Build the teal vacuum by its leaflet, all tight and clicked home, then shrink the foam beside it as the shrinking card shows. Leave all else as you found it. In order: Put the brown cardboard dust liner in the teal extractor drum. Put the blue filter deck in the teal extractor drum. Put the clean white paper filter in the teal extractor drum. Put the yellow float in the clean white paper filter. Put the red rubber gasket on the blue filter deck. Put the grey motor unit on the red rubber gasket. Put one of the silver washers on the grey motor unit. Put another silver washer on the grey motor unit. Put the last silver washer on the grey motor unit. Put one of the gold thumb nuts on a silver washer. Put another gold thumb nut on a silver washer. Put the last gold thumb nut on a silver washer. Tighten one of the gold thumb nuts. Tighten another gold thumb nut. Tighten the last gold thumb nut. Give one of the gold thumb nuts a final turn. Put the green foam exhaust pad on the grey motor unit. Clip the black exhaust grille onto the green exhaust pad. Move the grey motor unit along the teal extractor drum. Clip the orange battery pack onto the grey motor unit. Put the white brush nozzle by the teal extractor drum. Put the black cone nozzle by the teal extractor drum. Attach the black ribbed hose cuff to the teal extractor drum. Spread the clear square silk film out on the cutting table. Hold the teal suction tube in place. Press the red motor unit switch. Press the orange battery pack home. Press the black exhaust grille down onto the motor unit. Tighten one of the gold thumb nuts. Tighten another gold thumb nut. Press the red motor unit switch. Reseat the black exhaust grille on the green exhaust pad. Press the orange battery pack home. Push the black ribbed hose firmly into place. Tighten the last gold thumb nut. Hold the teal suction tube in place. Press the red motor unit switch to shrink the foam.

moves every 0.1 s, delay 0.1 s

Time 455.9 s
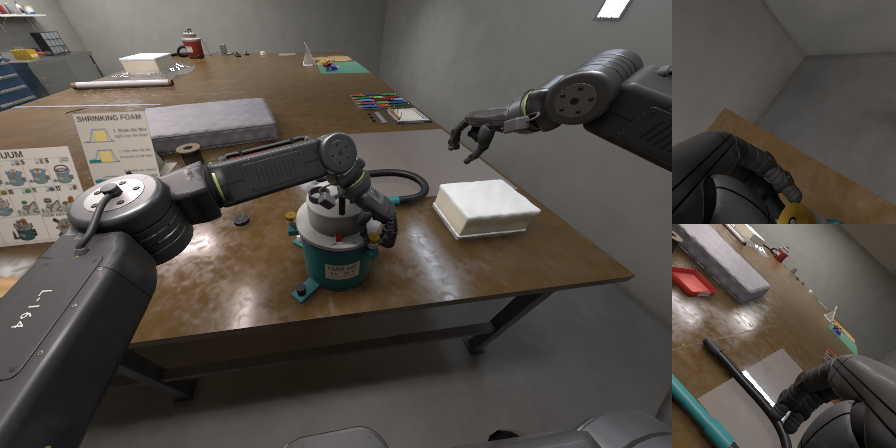C543 R567554364491597524467475591032t512517605i520562605m505561605r492534555l482533550e618535271 L521589335500600500402500521020t521478605i520444605m504445605r491465548l482465543e437548302 E492543

Lt494505500m501494500r500501505
Ll501502505
Lt496501500r500500502l500500503
Lt497500500r500500502l500500503
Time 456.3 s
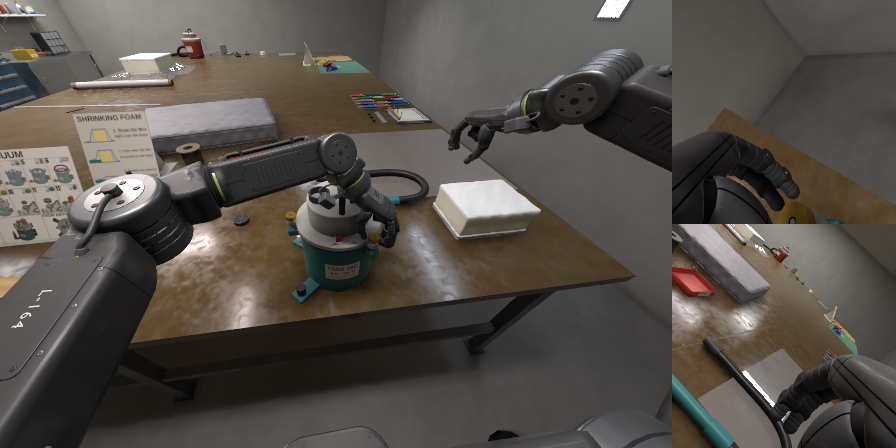C543 R567554364491597524467475591032t512517605i520562605m505561605r492534555l482533550e618535271 L521589335500600500402500521031t515483605i521440605m505439605r491466552l482467547e437548302 E492543

hold
L499499499500491500500
L499499499500476500500i499499500r500500502
L499499499500462500500m500500501l501500501e481474493
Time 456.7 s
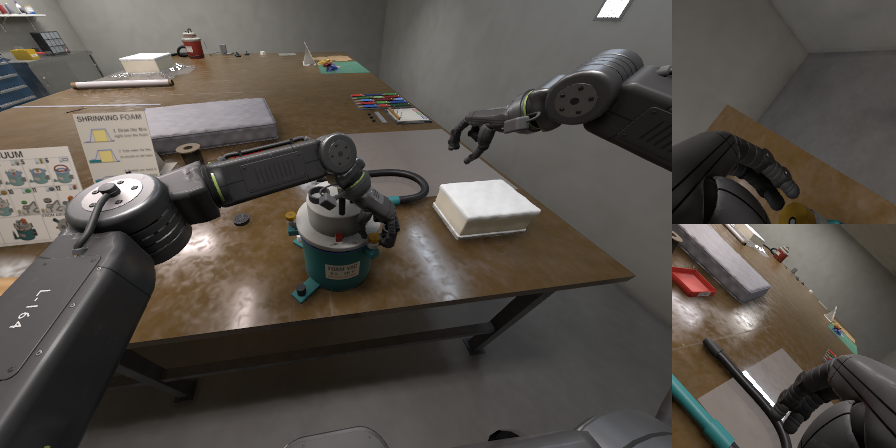C543 R567554364491597524467475591032t512517605i520562605m505561605r492534555l482533550e618535271 L521589335500600500401500516031t513483605i520440605m505439605r491466554l482467549e436547301 E492543

L499499498500454499500
L499499498500452499500
L499499498500452499500l500501501e506449487
L500498498500460499500
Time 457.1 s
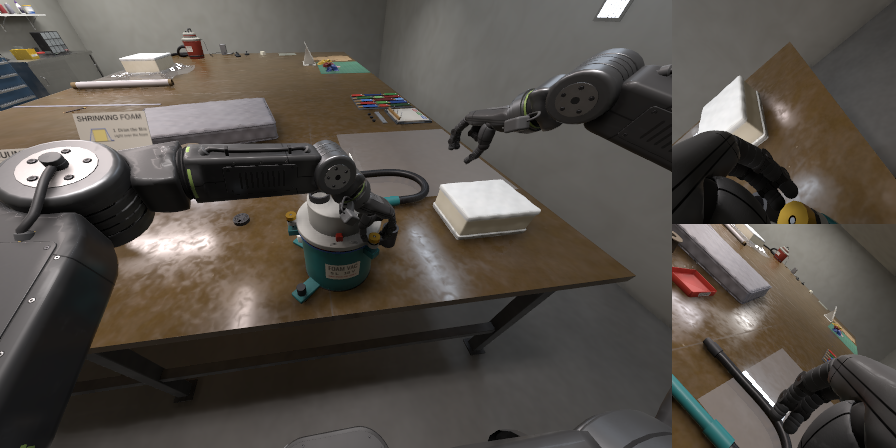C543 R567554364491597524466475591032t512517605i520562605m505561605r492534555l482533550e619535271 L521589335499600500407499463031t513482605i520439605m505439606r491466555l482467550e431536299 E492543

L499498498501475499500
hold
hold
hold
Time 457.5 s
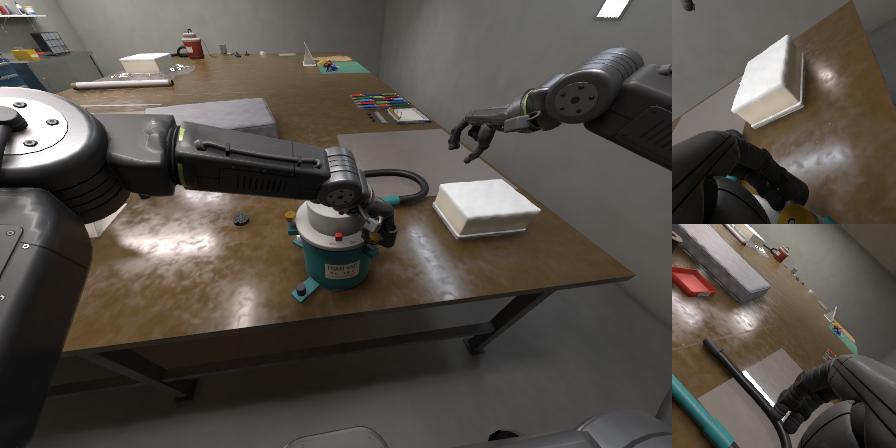C543 R567554364491597524467475591032t512517605i520562605m505561605r492534555l482533550e618535271 L521588335500600501421500439031t513482605i520439605m505439606r491466555l482468550e434524296 E492543

hold
Lt500497500i500503500m500504500
Lt500491500i500509500m500506500
Lt500495500i500506500m500506500
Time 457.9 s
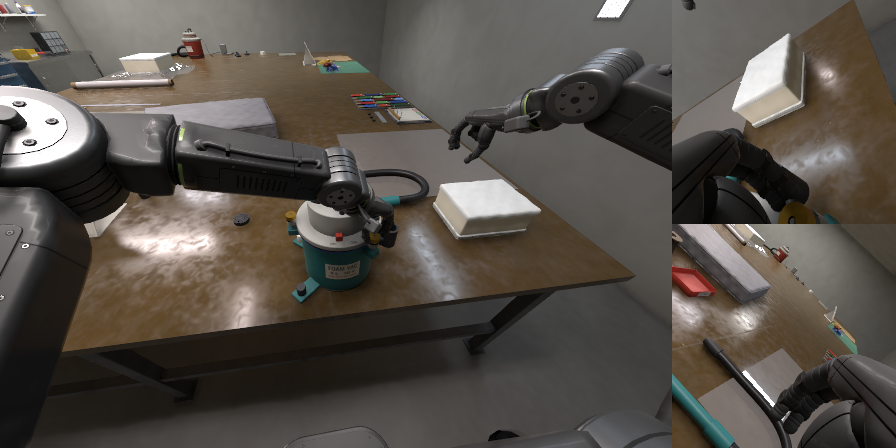C543 R567554364491597524467475591032t512517605i520562605m505561605r492534555l482533550e618535271 L521588335500600501421500438028t513481605i520440605m505441606r491466555l482468550e434524295 E492543

Lt500498500i500506500m500506500
Lt500493498i500504499m500504498l500500499
Lt502477492i499511496m500510495r500500498l501500498
Lt504464484i498517493m499516492
Lt505461480i497519492m499517491r500500498l501500498
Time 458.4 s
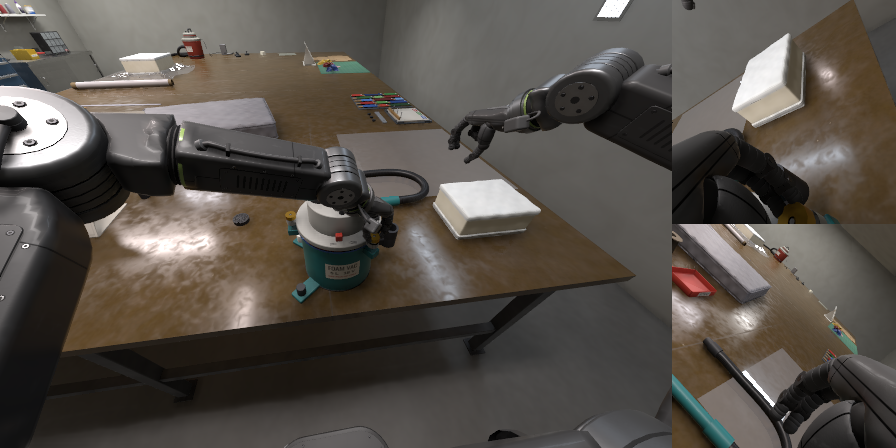C543 R567554364491597524467475591032t512517605i520562605m505561605r492534555l482533550e618535271 L521588335500600501421500438018t512477604i520447605m505446605r492466554l482468549e434524295 E492543

L500499499t506462480i497520492m499518492r500500498l501500498
L500499499r500500498
L500499499500502500500t506465482i496519492m501516492r500500498l500500498
L500499500500512500500t506468485i494512495m502514493r500500498l500500498
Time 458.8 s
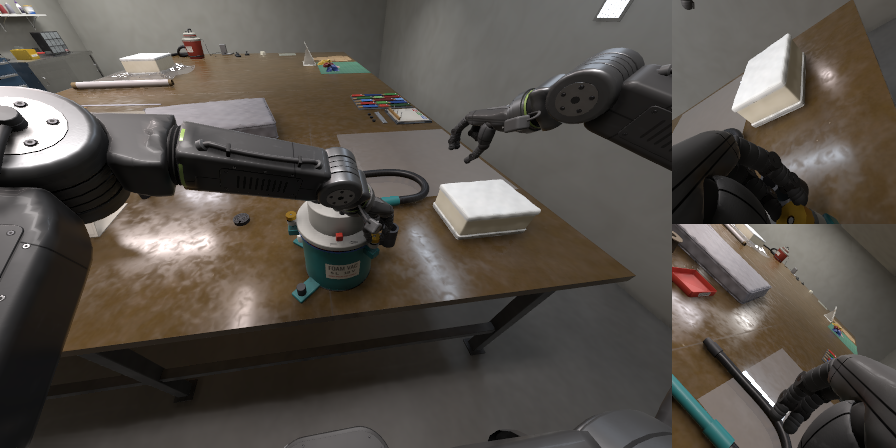C543 R567554364491597524467475591032t512517605i520562605m505561605r492534555l482533550e619535271 L521588335500600501421500439014t511475604i524451604m503447605r492466552l483467547e434524296 E492543

L500499500499524500500t505473489i494510496m501513494r500500498
L500499499499532500500t504476491i495510496m500511495r500500498l500499498
L500500499500536499500t503479493i496510497m500510496r500500498
L500500499500537499500t501481493i497510497m501509496r500499498
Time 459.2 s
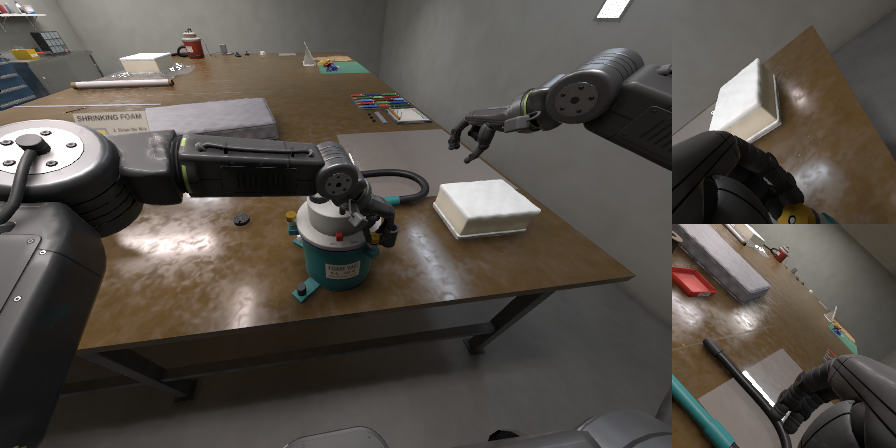C543 R567554364491597524467475591032t512517605i520562605m505561605r492534555l482533550e619535271 L521588335499600500408499462016t515476604i521447605m504447605r492466550l482467545e432531298 E492543

L500500498500537499500t498481493m501508496l500499499
L501500497500538500500t495481494i497512496e515529507
L501499496500536500500t493479492i497514495m501508496r500499499l500499499
L500499496500526499500t492477491i497516494
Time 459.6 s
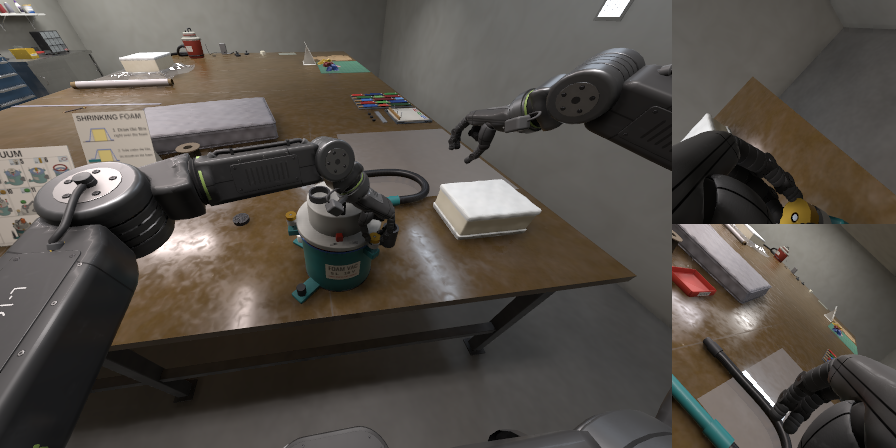C543 R567554364491597524467475591032t512517605i520562605m505561605r492534555l482533550e619535270 L521588335499600501400499504015t520475604i520446606m503449604r492465548l482466544e433543300 E492543

L500499496499514499500t491476490m502508496l500499499
Lt490476490r499499499
hold
hold
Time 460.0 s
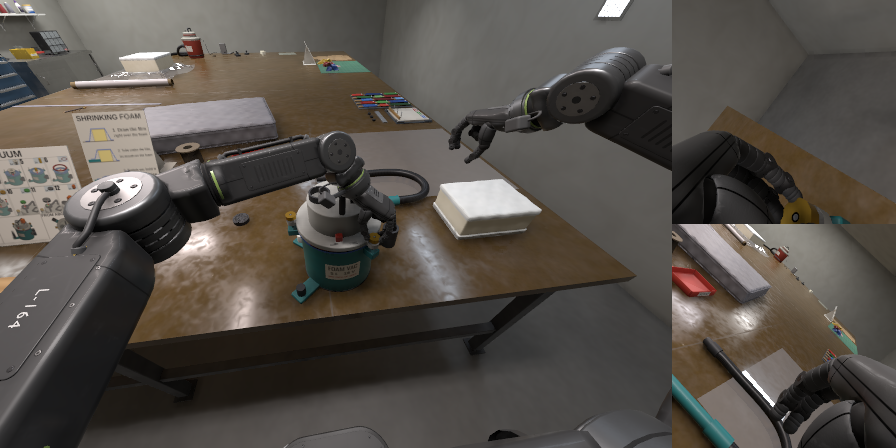C543 R567554363491597524467475591032t512517605i520562605m505561605r492534555l482533550e619535270 L521588335500600500402500520015t520475604i520446606m504449604r491464547l482465543e436547301 E492543

Lt488476490m501507497
L500499496t495488496i498508497m501504498
Lt501500500i499500500m500500499
Lt500501500i500499500m500499500
Lt500501500i500498500m500498500
Lt499501500i500498500m500498500
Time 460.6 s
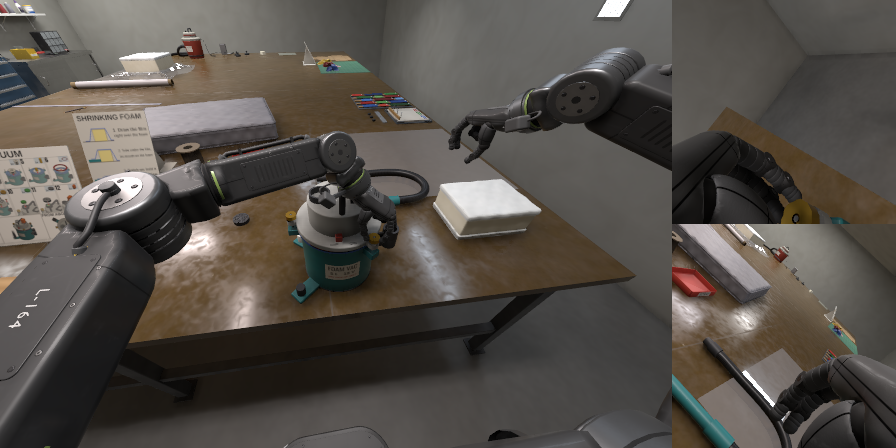C543 R567554364491597524467475591032t512517605i520562605m505561605r492534555l482533550e619535270 L521588335500600500402500520019t521477605i520445606m504448604r491464547l481465543e437547301 E492543

Lt499501500i500497500m500497500
Lt496505500i500494500m500492501r500501503l500501503
Lt493506500i500495500m501493501
Lt493504500i500497500r500501506l501502505
